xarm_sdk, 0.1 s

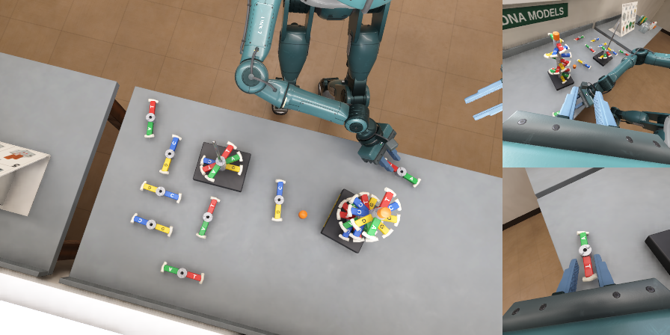R 519 122 44, 44 65 -61, 83 -56 0, 30. L 466 186 357, 29 -77 -58, -94 -35 0, 30. Base. Camera 755 -306 1110, -20 1 -98, 0 100 1
right.set_servo_cartesian([518.8, 122.1, 43.6, -179.9, -52.2, 55.7])
right.set_gripper_position(231)
left.set_servo_cartesian([465.5, 186.2, 357.3, 179.9, -54.9, -69.3])
left.set_gripper_position(231)
base.move(0.0, 0.0, 0.0)

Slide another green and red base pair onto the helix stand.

right.set_servo_cartesian([522.8, 129.1, 25.6, -179.9, -52.3, 55.7])
left.set_servo_cartesian([465.5, 186.1, 357.4, 179.9, -54.7, -69.3])
